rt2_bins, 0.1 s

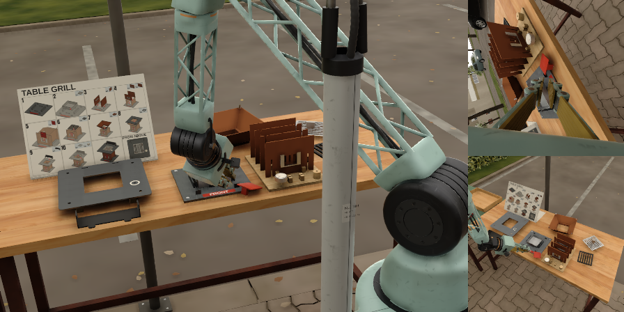R 729 205 67, 64 -38 -67, -42 55 -72, 14. Camera -765 568 852, 88 -23 -42, -27 -96 -5

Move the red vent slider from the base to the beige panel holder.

0 123 126 125 116 124 121 238
